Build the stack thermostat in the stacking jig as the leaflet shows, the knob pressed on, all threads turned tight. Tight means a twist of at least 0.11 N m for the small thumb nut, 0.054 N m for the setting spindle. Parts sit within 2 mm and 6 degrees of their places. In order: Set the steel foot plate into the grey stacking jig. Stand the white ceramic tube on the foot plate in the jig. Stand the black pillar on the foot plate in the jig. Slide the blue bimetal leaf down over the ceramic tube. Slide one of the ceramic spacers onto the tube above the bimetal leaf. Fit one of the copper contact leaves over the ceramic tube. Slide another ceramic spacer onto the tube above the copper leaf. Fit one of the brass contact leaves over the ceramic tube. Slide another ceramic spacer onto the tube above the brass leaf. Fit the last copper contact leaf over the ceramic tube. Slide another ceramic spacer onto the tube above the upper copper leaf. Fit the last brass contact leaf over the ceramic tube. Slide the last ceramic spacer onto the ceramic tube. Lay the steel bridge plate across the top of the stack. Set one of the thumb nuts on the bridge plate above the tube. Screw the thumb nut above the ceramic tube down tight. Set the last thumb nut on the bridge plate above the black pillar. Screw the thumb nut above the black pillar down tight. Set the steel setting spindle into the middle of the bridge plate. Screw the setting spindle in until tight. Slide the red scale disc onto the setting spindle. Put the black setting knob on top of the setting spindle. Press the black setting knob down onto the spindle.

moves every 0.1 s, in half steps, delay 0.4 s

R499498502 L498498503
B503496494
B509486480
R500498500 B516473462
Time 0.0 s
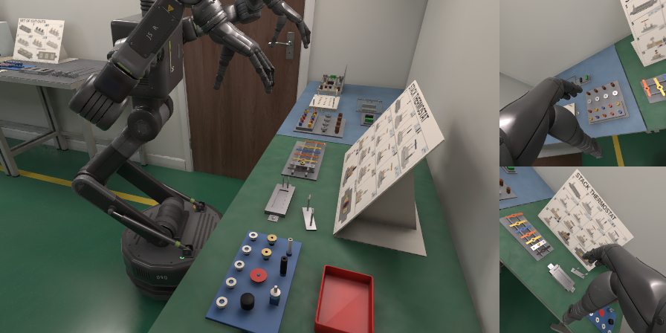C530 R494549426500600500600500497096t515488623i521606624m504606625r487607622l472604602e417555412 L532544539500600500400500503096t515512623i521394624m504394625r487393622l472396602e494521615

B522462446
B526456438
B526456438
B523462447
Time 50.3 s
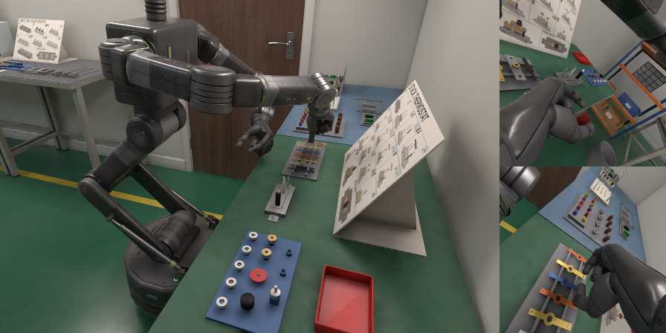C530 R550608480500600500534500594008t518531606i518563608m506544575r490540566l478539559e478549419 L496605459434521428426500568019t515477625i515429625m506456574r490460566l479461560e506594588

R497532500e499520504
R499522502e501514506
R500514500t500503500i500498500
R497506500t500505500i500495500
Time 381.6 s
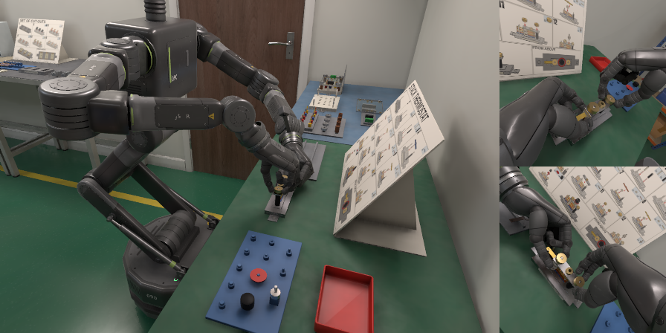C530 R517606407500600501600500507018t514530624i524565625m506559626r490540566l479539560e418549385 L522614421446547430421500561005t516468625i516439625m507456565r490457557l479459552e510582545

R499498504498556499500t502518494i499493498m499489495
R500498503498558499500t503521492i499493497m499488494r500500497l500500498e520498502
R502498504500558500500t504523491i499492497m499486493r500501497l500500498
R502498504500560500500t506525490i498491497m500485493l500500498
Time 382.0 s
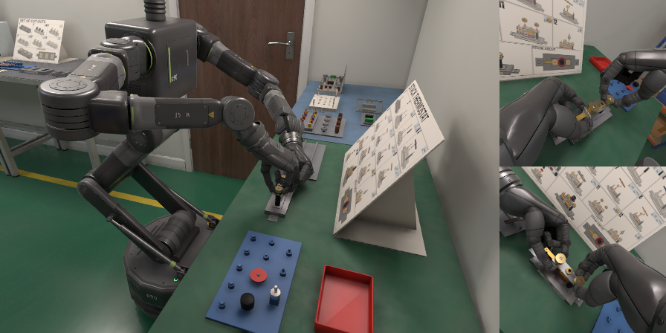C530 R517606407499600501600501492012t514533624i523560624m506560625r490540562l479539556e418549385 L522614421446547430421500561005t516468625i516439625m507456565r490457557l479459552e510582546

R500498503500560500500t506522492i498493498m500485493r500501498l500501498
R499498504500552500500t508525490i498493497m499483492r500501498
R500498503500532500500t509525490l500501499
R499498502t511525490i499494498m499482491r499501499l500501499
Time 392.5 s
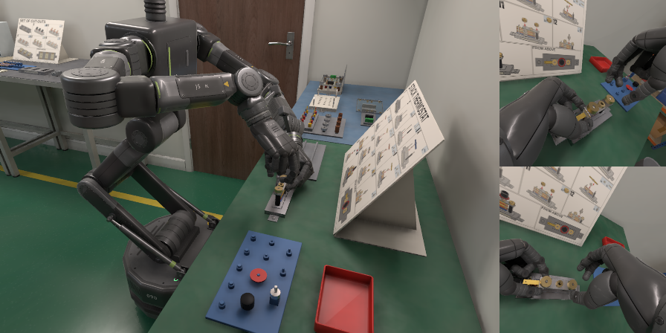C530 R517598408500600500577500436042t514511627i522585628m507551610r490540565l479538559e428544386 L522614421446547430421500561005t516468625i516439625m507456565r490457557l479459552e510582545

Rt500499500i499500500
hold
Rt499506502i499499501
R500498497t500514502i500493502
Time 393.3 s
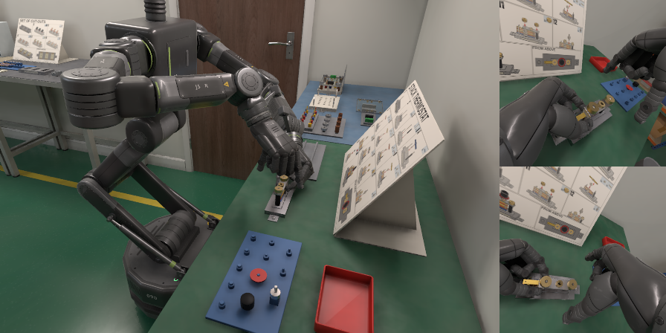C530 R517598408500600500577500436070t515489623i515605624m506544575r490540566l479539560e428544386 L522614421446547430421500561005t516468625i516439625m507456565r490457557l479459552e510582545

R493496421500480500500t500514500i500489500
R491498410500474500500t500511500i500489500e450496494
R491498407501472498500t500509500i500488500e456496496
R491496403498470499500t500499500i500497500e465496497
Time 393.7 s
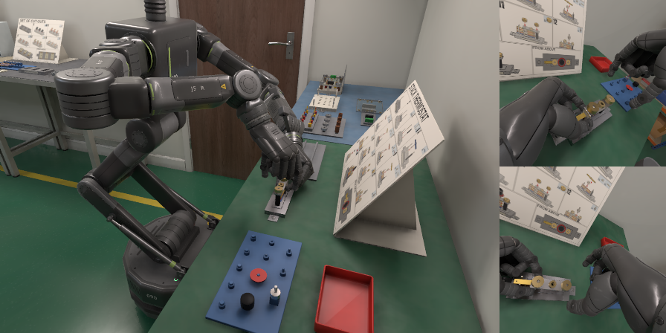C530 R517598401500600501579500439042t515508625i515587626m506544575r490540566l479539560e423544385 L522614421446547430421500561005t516468625i516439625m507456565r490457557l479459552e510582545

R491496403498468499500t501509498i501489498m500500498r500500498l500500498
R490496404498466499500t500502500i500496500m501500500r499500500l501500500
R490496404500466500500t500506499i500493499m501500500
R490498404500466500500t499498501i499502501m500500501r500500501l500500501
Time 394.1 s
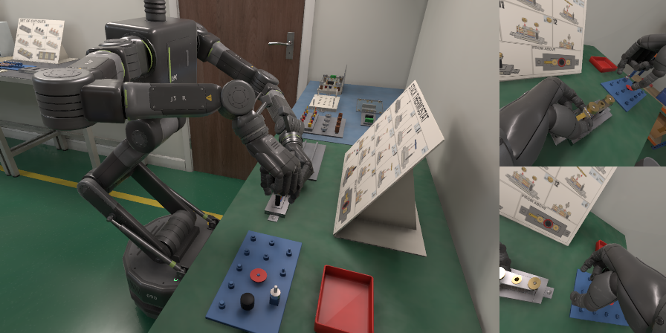C530 R515598384500600501588501453021t515522625i515573626m506544574r490540566l479539560e415544384 L522614421446547430421500561005t516468625i516439625m507456565r490457557l479459552e510582545

R491496403498466499500t499500500i499501500
R491498407498468499500t500499500
R493496411498472499500
R493498424498476499500
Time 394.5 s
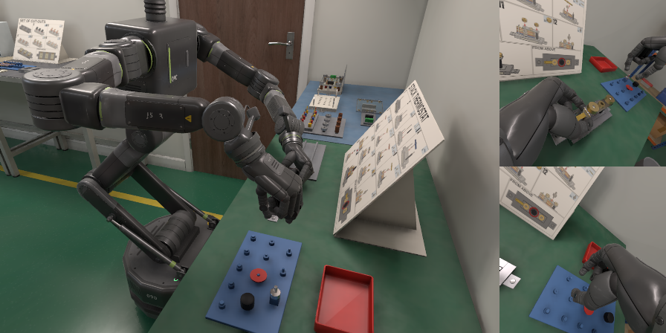C530 R514598367499600501596501471015t515526624i516567625m507544574r490540566l479539559e413544384 L522614421446547430421500561005t516468625i516439625m507456565r490457557l479459552e510582546

R493500438497482500500 Lt500492497
R494506456497486500500
R495512472499490502500
R498516486500492500500
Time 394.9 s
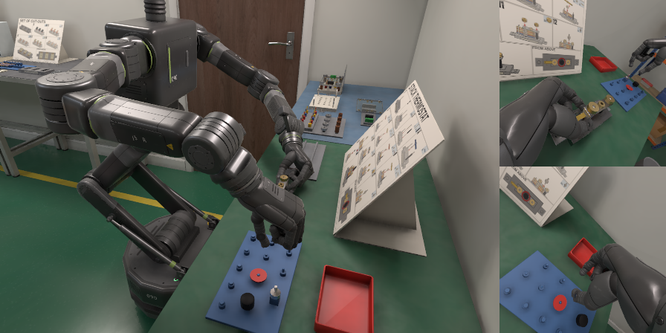C530 R512598347500600501600500493015t515525624i515568625m506544574r490540566l479539560e423547385 L522614421446547430421500561005t516468625i516439625m507456565r490457557l479459552e510582546

R498516496
R497510500
R498502503
hold
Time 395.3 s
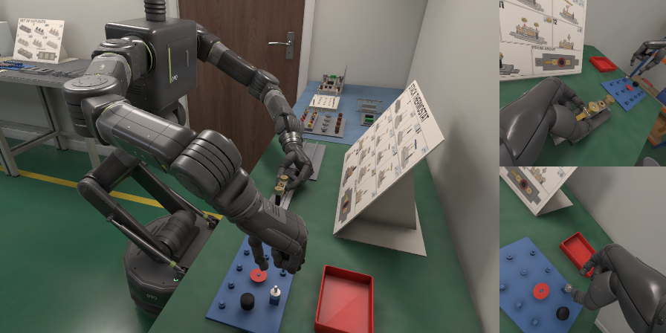C530 R511600338499600501600501502016t515525624i515568625m506544574r490540566l479539560e431549387 L522614421446547430421500561005t515468624i516439625m507456565r490457557l479459552e510582546

hold
hold
hold
hold
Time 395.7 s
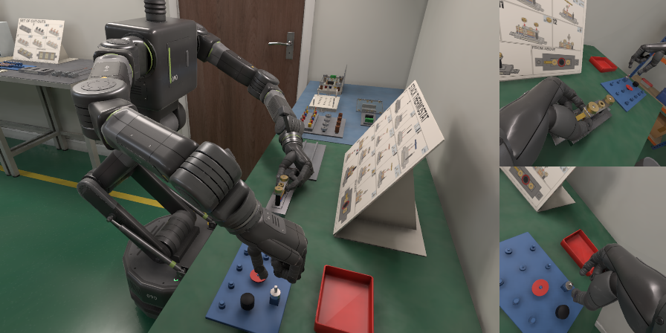C530 R511602338500600501600500503016t515525624i515568625m506544574r490540566l479539560e431549387 L522614421446547430421500561005t515468624i516439625m507456565r490457557l479459552e510582546

hold
R498494503
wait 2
R499496504
hold
R499500504
R498510503
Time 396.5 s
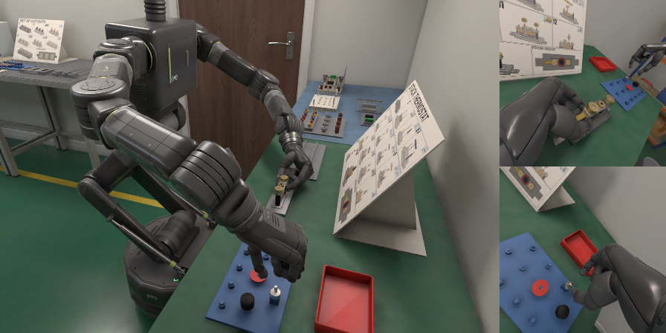C530 R511602338500600501600500503016t515525624i515568625m506544574r490540566l479539560e431549387 L522614421446547430421500561005t515468624i516439625m507456565r490457557l479459552e510582546

R498524503498498499500
R498534503
R499540504
R499534504
R500528503
R498518503e510504503
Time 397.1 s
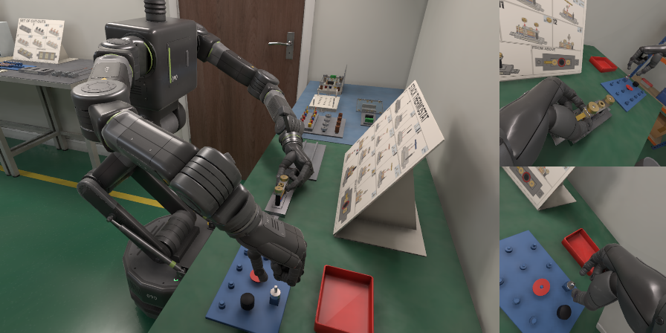C530 R511605338500600500600500504016t515525624i515568625m506544574r490540566l479539560e431550387 L522614421446547430421500561005t515468624i516439625m507456565r490457557l479459552e510582546

R498510503t500504500i500496500
R498502503
R498500503t500504500i500495500
Rt500504500i501495500
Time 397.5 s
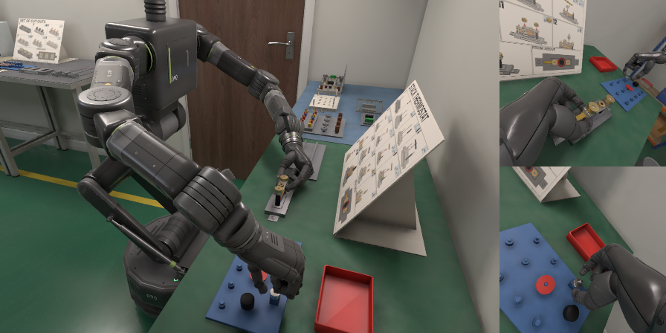C530 R511613338500600500600500504016t515525624i515568625m506544574r490540566l479539560e433554388 L522614421446547430421500561005t515468624i516439625m507456565r490457557l479459552e510582546

Ri501495500
Rt500503500i501495500
Rt500501500i500498500
Rt500505499i500494498m500500498r500500498l500500498
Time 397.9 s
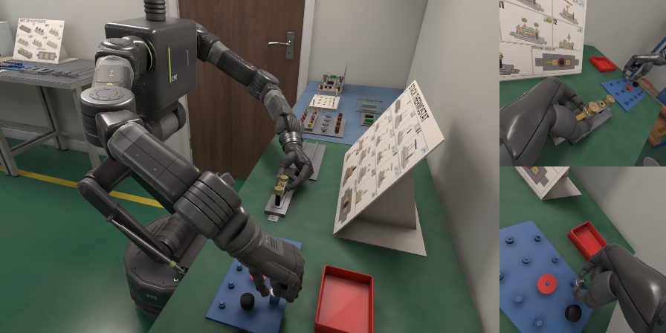C530 R511614338500600500600500504008t515530624i515562625m506544574r490540566l479539560e433554388 L522614421446547430421500561005t515468624i516439625m507456565r490457557l479459552e510582546

Rt501506498m500500497r500500497l501500497
Rt500508498i501492498m500500497r500500497
R498494503m500500497r500500497l501500497
R498488503m500500497r500500497
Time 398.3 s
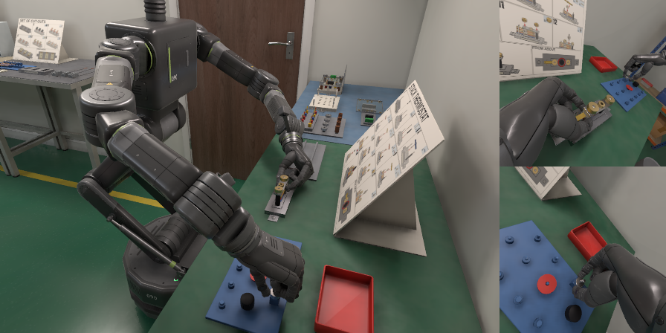C530 R511613338500600500600500504007t515531624i516561626m506544574r490540566l479539560e433553388 L522614421446547430421500561005t515468624i516439625m507456565r490457557l479459552e510582546

R499480502t501507498m500500497r500500497l500500498
R499470502m500500497r500501497l500501498
R498464503
R498462503m500500497l500501498
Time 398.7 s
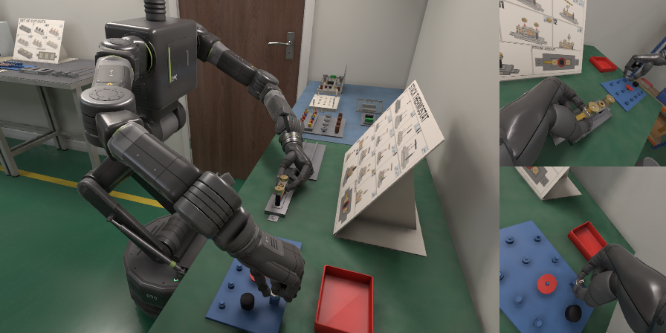C530 R511613338500600500600500504005t515532624i516560626m506544570r490540561l479539555e433553388 L522614421446547430421500561005t515468624i516439625m507456565r490457557l479459552e510582546

R499468504
R499480504r499501499l500501499
hold
hold
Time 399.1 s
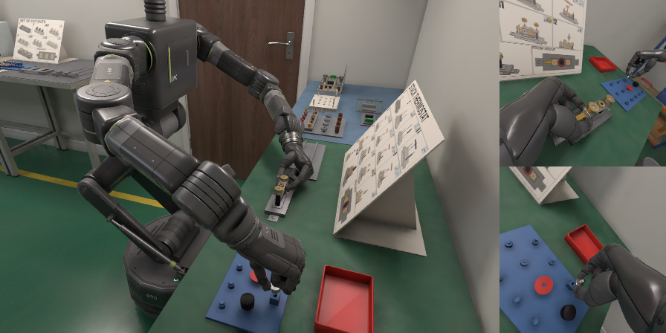C530 R511608338500600500600500504005t515531624i516560626m507544567r490541559l479540553e432551387 L522614421446547430421501561005t515468624i516439625m507456565r490457557l479459552e510582546

hold
R500488517500498500500
R501476536500496500500
R505458568500488500500
R507448596499482502500
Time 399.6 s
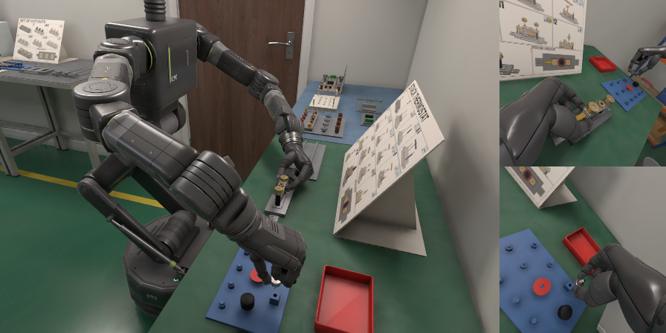C530 R511606338500600500600500504005t515531624i516560626m507544565r490542558l478541552e431550387 L522614421446547430421500561005t515468624i516439625m507456565r490457557l479459552e510582546

R513450625499474502500e457478491
R513462643500470500500e466482493
R514478651502466501500
R513486653502466501500
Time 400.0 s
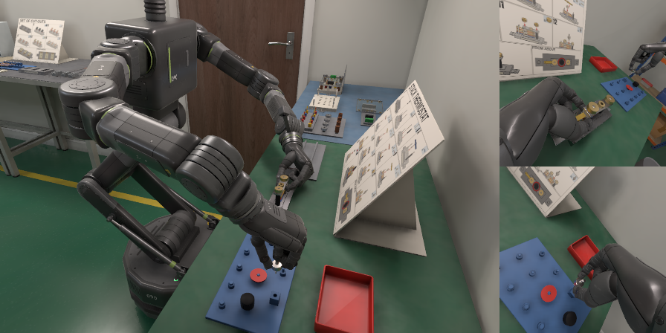C530 R512601346500600500600500509005t515531624i516560626m507544565r490542558l478541552e427549386 L522614421446547430421500561005t515468624i516439625m507456565r490457557l479459552e510582546

R515490654502464501500
R515492654500466500500
R513492650499470502500e525494503
R513492640499474502500e526492504
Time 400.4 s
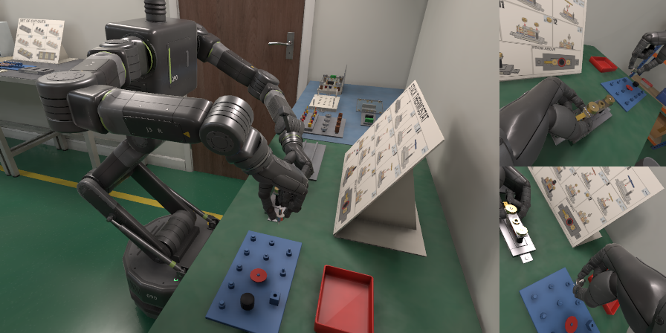C530 R515595372499600499596501528005t515531624i516560626m507544565r490542558l478541552e419545384 L522614421446547430421500561005t515468624i516439625m507456565r490457557l479459552e510582546

R509496610502480501500e526494504
R507504579503486500500
R503516544
R501524523500498500500
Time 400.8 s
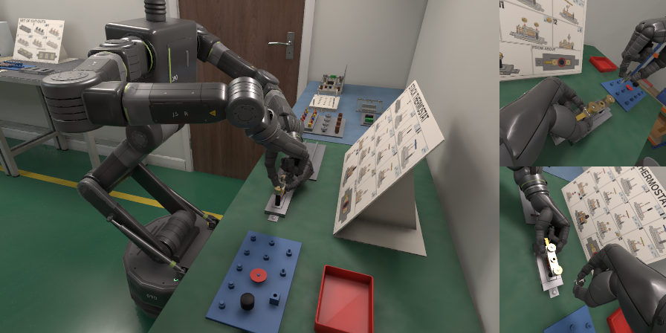C530 R518594403498600498587502549005t515532624i516560626m507544565r490542558l478541552e422544385 L522614421446547430421500561005t515468624i516439625m507456565r490457557l479459552e510582546

R500526507
R499522502
R499512502
hold
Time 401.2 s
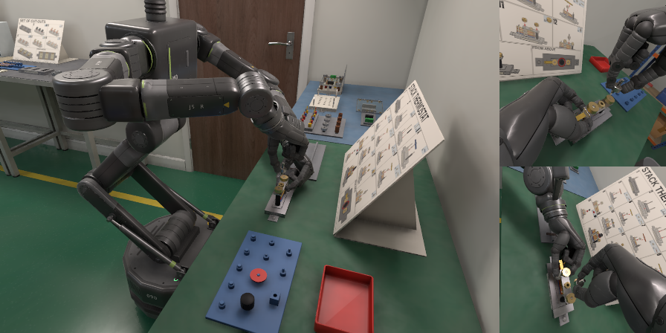C530 R519596414499600499584502555005t515532624i516560626m507544565r490542558l478541552e425545385 L522614421446547430421500561005t515468624i516439625m507456565r490457557l479459552e510582545

R499498502
hold
hold
hold
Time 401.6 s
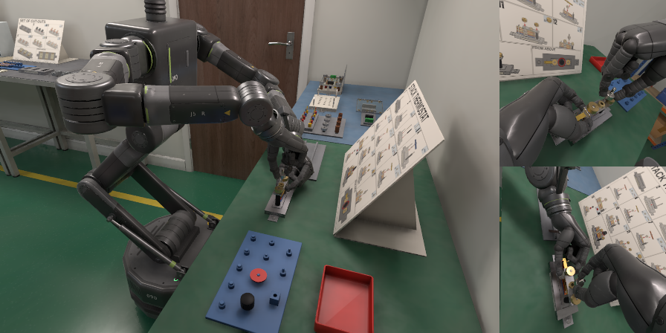C530 R519600414498600499584502555005t515532624i516560626m507544565r490542558l478541552e426546385 L522614421446547430421500561005t515468624i516439625m507456565r490457557l479459552e510582546

R499498502504500498500
R497500500508500496500
R497506500
R498512503
R499516504501500498500
R499516504
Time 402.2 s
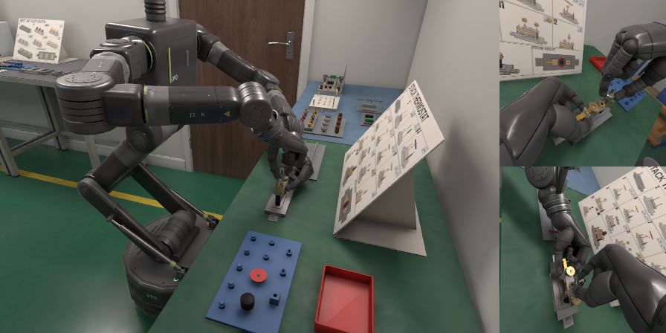C530 R519600414499600500584501555005t515532624i516560626m507544565r490542558l478541552e425546385 L522614421446547430421500561005t515468624i516439625m507456565r490457557l479459552e510582546

R499508502
hold
Rt502507498i501492497r500501499
hold
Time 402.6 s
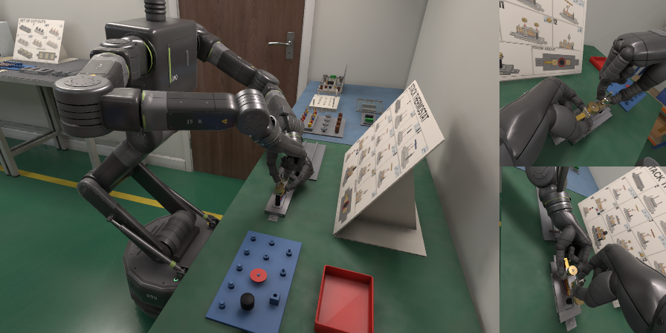C530 R519603414501600503584498554005t515532624i516560626m507544565r490542558l478541552e424548385 L522614421446547430421500561005t515468624i516439625m507456565r490457557l479459552e510582546

hold
R498498503497500500500
R498500503494504501500t501507499i501494498 Lt500493499i501504499
R498500503493530503500t501506499r500500501
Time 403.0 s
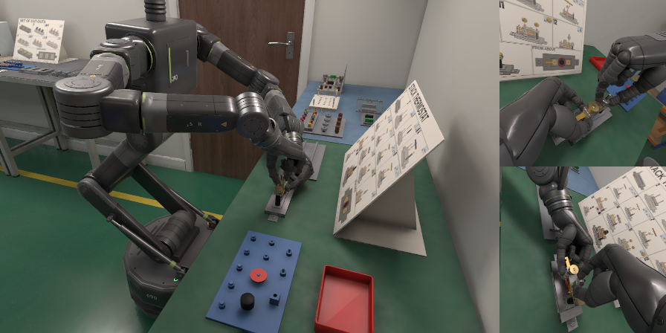C530 R519604414501600503584498554006t516531624i516559625m507544565r490542557l478541552e424548385 L522614421446547430421500561005t515468624i516439625m507456565r490457557l479459552e510582546

R499498502496560502500 Lt500493499r500500501
R499496502500580500500l500499501 Lm500500501
R499498502501584498500m500500501 L500498503l500500501
R499498502500586500500 L500498503
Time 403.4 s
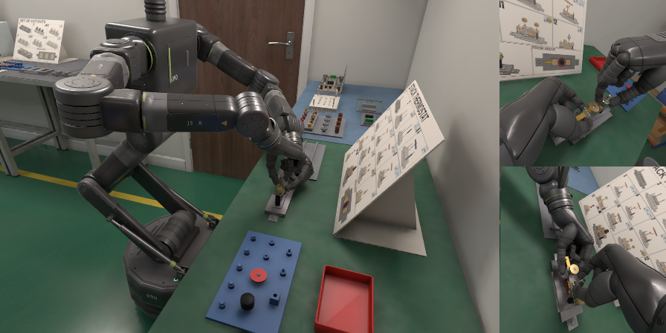C530 R519604414500600501585499553006t516531624i516560625m507544565r490542557l478541552e424548385 L522614421446547430421500561006t515468624i516439625m507456565r490457557l479459552e510582546

R499498502500594500500
R500498503500602500500
R500498503498608499500
R500498503500610500500e582502522
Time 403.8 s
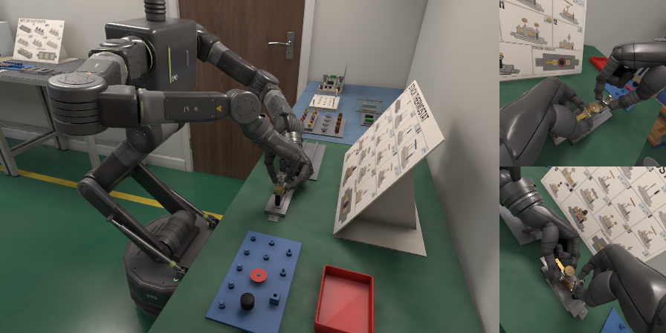C530 R519604414500600500600500499005t516532624i516560625m507544566r490542558l478541553e422547385 L522614421446547430421501561006t515468625i516439625m507456566r490457558l478459553e510582545

R499498502500608500500
R499498502500604500500t501504499i501495499
R498496503499574502500t500502500i500498500
R498496503499532502500t500499500i500501500
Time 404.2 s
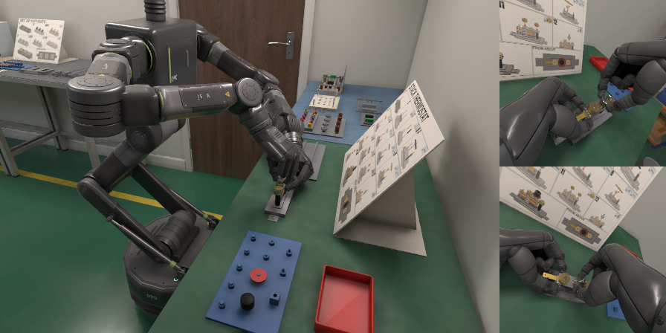C530 R519604414500600500576500435005t515532624i516560625m507544566r490542558l478540553e433548387 L522614421446547430421500561006t515468625i516439625m507456566r490457558l478459553e510582546

R499496502499464502500
R499496502500410500500t501498500i500501500e423488469 Lt500493498i500503499r500501500
R499496502500376500500t500497500i499502500
R498494503500370500500e402484471
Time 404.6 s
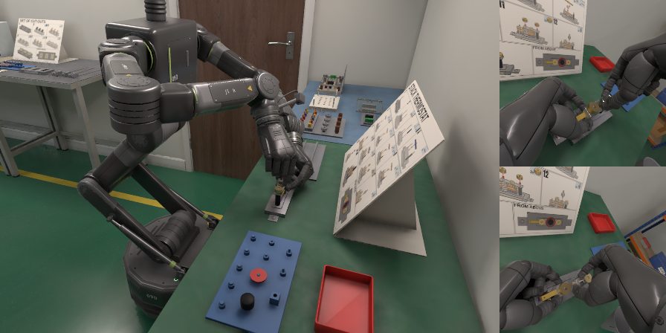C530 R519604414500600500537500407007t515531625i516561626m507544566r490542558l478540553e445549392 L522614421446547430421500561006t516469625i516439625m507456566r490457558l478459553e510582545

R499496504500382500500t500499500
R500494503501396498500
R500496503501408498500
R500496500501412498500i500501500m500500502r500500502l500499502e482494497
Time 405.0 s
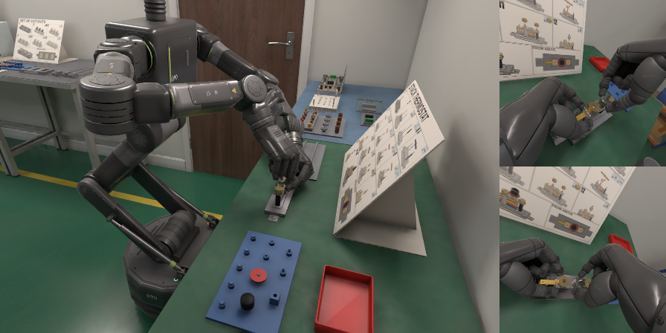C530 R519604414500600500581500441010t515529624i515563626m507544566r490542558l478540553e434548388 L522614421446547430421501561006t516468624i516439625m507456566r490458558l478459553e510582545

R499498502501414498500r500501503l501498503
R500496503500416497500m500500502r500498506l501498503
R502498504500430497500t500506500i501493500m499499507r500498506l501500505
R500498503501460498500
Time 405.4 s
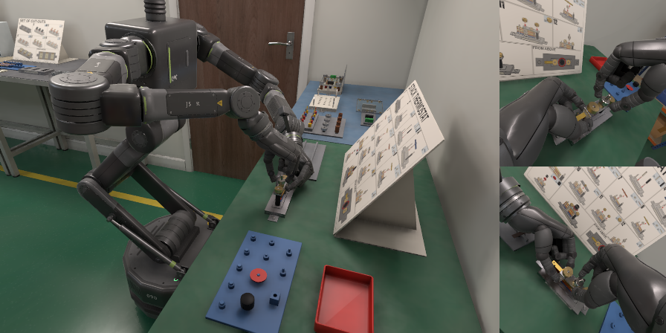C530 R519604414499600500599501513011t515528624i515564626m507544567r490542559l478540554e422546385 L522614421446547430421501561006t516468624i516439625m507456566r490458558l478459553e510582545

R499500502500486500500t500505500i501492500m500500504
Rt500503499i501495499
R498500503500516500500t500506498i501492497m500500498r500500498l500500498
R499500502500546500500m500500497r500500497
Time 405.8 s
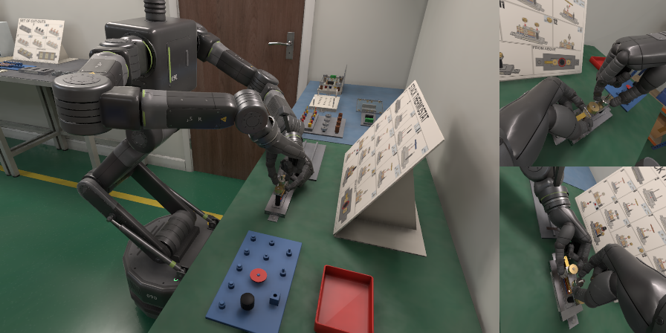C530 R519604414500600500585500552007t515531625i516562626m506543572r490541565l479539558e424547385 L522614421446547430421500561006t516468624i516439625m507456566r490458558l478459553e510582545

R497498500500572500500t500507498m500500497r500500497l501500497
R496498502500584500500t501506499m500500497r500500497
R498498503500586500500m500500497r500500497l500500498
R500498503500588500500
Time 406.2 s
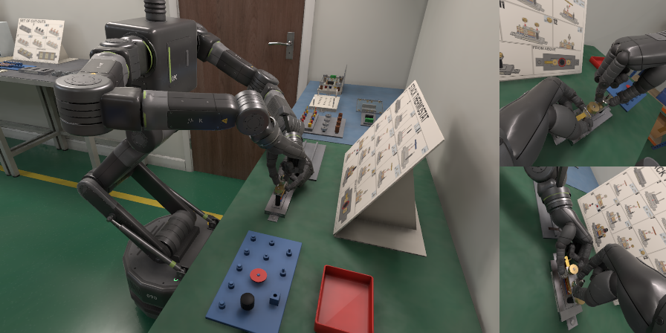C530 R519604414500600500590500545005t515531624i516560626m506543572r490540564l479539558e424547385 L522614421446547430421500561006t516468624i516439625m507456566r490458558l478459553e510582545

R502498501500592500500t502506498m500500497r500501498l500501498
R499498502500604500500
R499498502500616500500e578504519
R499498502500626500500
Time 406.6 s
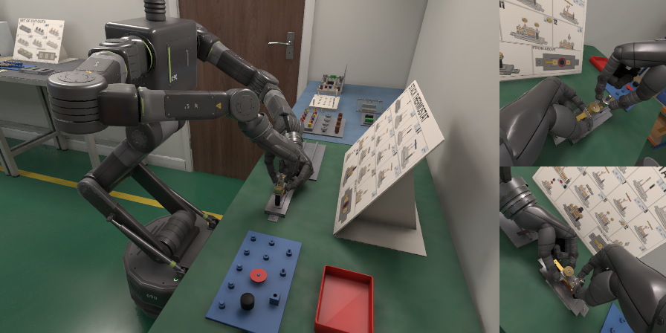C530 R519604414500600500600500491005t514532625i516560626m506544569r490540561l479539555e423546385 L522614421446547430421501561006t516468624i516439625m507456566r490458558l478459553e510582545

R500498503500624500500t501504499i500495498
R499498504497586500500t500502500i500498500
R498498503499542502500t500499500i500501500
Ri500501500
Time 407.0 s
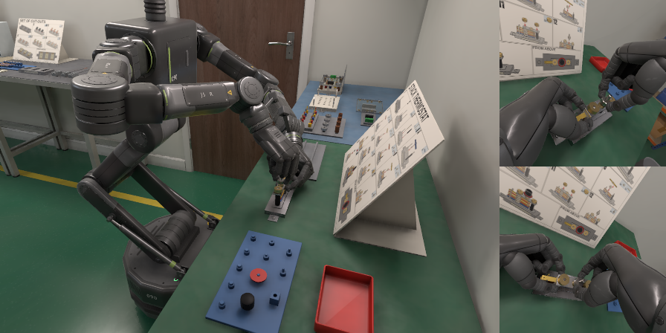C530 R519604413500600501568500427005t515532624i516560626m506544567r490541560l479540554e436547388 L522614421446547430421500561006t516468624i516439625m507456566r490458558l478459553e510582545

R496498502t500498500i500502500
Rt500497500i500502500
Rt500497500i500503500
Rt500499500
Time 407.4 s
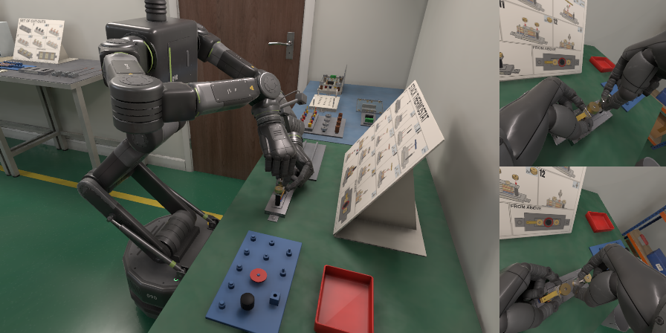C530 R519604413501600500536500407007t515530624i516562626m506544567r490541560l479540554e445549392 L522614421446547430421500561006t516468624i516439625m507456566r490458558l478459553e510582545

Ri499503500m500500502r500500502l500500501
Ri499501499r500499503l500500502
Rm500500502r500499504
Rm500500502r500499503l500500502
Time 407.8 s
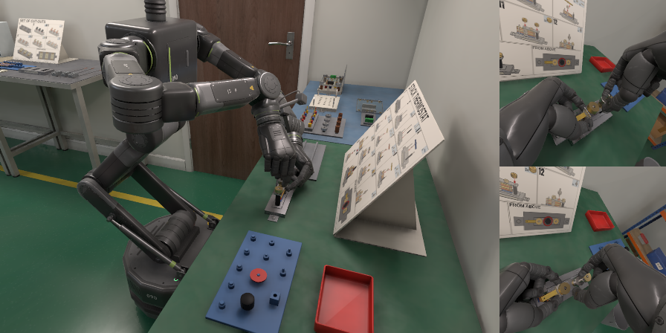C530 R519604414500600500536500407011t514528624i516565626m506544567r490541560l479540554e445549392 L522614421446547430421501561006t516468624i516439625m507456566r490458558l478459553e510582545

Rm500500502r500500502
Rm500500502r500500502l500500502
Rm500500502
Rm500500502
Rm500500502l500499501
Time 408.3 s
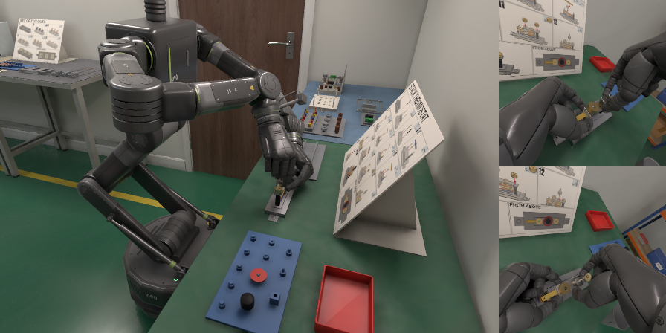C530 R519604414500600500536500407012t514528624i515566625m507543570r490540565l478540557e445549392 L522614421446547430421500561006t516468624i516439625m507456566r490458558l478459553e510582545

Rm500500502l501499501
R500498500m500500502
Re500494500
hold
R500498503
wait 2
R499496504498450499500
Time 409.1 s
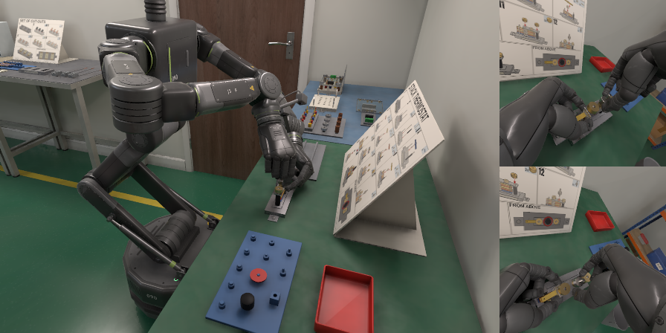C530 R519604413500600500536500407011t514528624i515566625m507543574r490540566l479539559e445548392 L522614421446547430421501561006t516468624i516439625m507456566r490458558l478459553e510582545

R501496506498402499500
R498496503498372499500e392490462
R496496502500372500500
R499496502500382500500e421482480
R500496503501398498500
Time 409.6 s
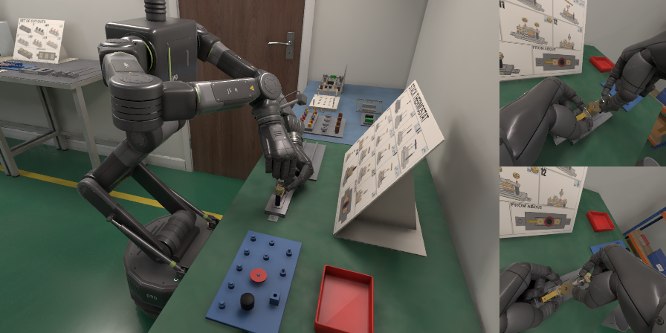C530 R520604414500600500543500410011t514528624i515566625m507543574r490540566l479539559e444548391 L523614421446547430421500561006t516468624i516439625m507456566r490458558l478459553e510582545

R500496503501410498500
R499496502501414498500
R500496500501416498500
R500496500500416497500
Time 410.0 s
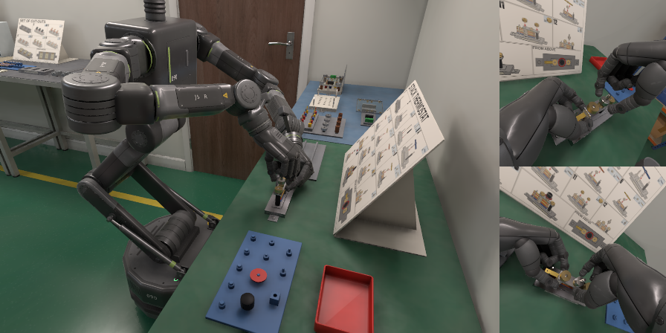C530 R519604414499600500598501478011t514528624i515566625m507543574r490540566l479539559e424545385 L522614421446547430421500561006t516468624i516439625m507456566r490458558l478459553e510582545

R500498503500432497500t501505500i501495500
R499498504501460498500
R498500503t500505500i500495500
Rt500499500i500495500
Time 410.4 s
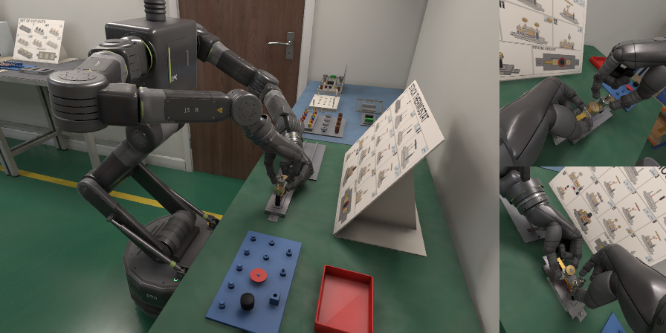C530 R519604414499600500596501527011t514528624i515566625m507543574r490540566l479539559e422545385 L522614421446547430421500561006t516468624i516439625m507456566r490458558l478459553e510582545

R499498504500516500500t500502500i500499500
R499498504500546500500t501507498i501495498m500500499r500500499l500500499
R498498503500570500500t501508498m500500497r500500497l500500497e482482497
R498498503500580500500t501509498i501495499
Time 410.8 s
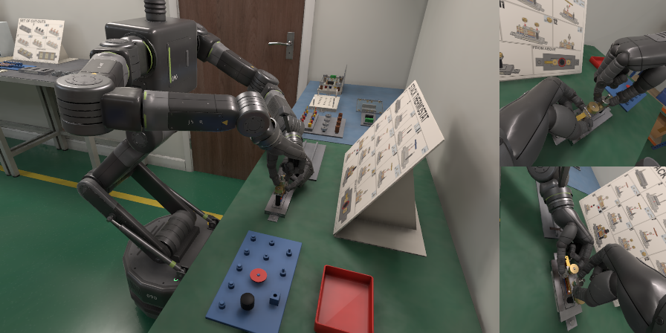C530 R519604414500600501584499555006t515531625i515561626m507543574r490540566l479539559e425547385 L522614421446547430421500561006t516468624i516439625m507456566r490458558l478459553e510582546

R498498503500586500500m500500497r500500497l500500498
R500498503500590500500t502507498i501494498m500500497r500500497l500501498
R500498503500594500500m500500497
R500498503499604502500m500500497r500501498l500501498
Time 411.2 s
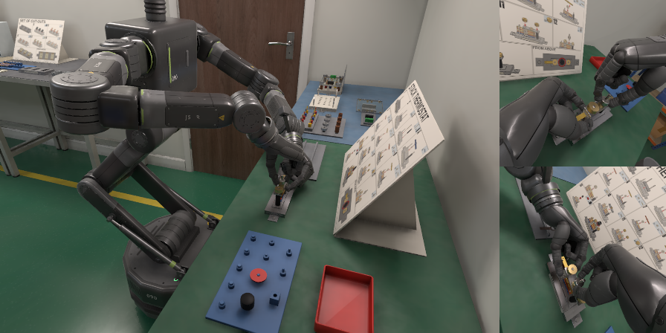C530 R519604414500600501596500527005t514532624i516560625m507543572r490540564l479539557e422545385 L522614421446547430421501561006t516468624i516439625m507456566r490458558l478459553e510582546

R500498503499618502500
R500498503498630499500
R500498503498626499500t502505499i500496499
R499496504497586500500t501502500i500499500e575504529
